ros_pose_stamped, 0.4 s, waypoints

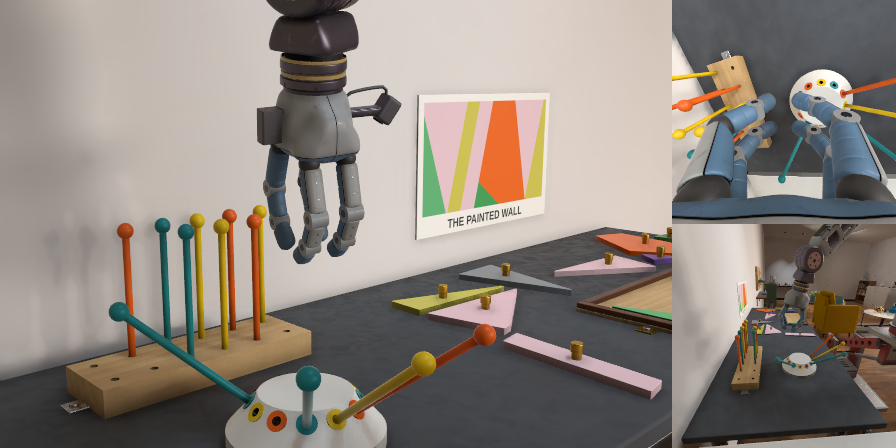R 290 -593 179, -13 -18 -98, 22 95 -21, 17, tips 18 -17 147, 18 17 147, -18 17 147, -18 -17 146. Base. Camera 758 -49 326, -67 -72 -18, -74 68 0
pose: {position: {x: 0.2905, y: -0.5931, z: 0.1789}, orientation: {x: -0.118, y: -0.987, z: 0.098, w: 0.053}}
gripper: {position: 0.0172}
thumb: {thumb_x: 0.0184, thumb_y: -0.0165, thumb_z: 0.1466}
index: {index_x: 0.0184, index_y: 0.0167, index_z: 0.1468}
middle: {middle_x: -0.0184, middle_y: 0.0170, middle_z: 0.1466}
ring: {ring_x: -0.0184, ring_y: -0.0168, ring_z: 0.1465}
base: {forward: 0.0000, left: 0.0000, turn_left: 0.000}

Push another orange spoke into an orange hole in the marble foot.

pose: {position: {x: 0.2286, y: -0.6577, z: 0.1779}, orientation: {x: -0.325, y: -0.938, z: 0.094, w: -0.075}}
gripper: {position: 0.0173}
thumb: {thumb_x: 0.0184, thumb_y: -0.0166, thumb_z: 0.1470}
index: {index_x: 0.0184, index_y: 0.0168, index_z: 0.1468}
middle: {middle_x: -0.0184, middle_y: 0.0171, middle_z: 0.1465}
ring: {ring_x: -0.0184, ring_y: -0.0178, ring_z: 0.1464}
base: {forward: -0.0001, left: 0.0000, turn_left: 0.000}
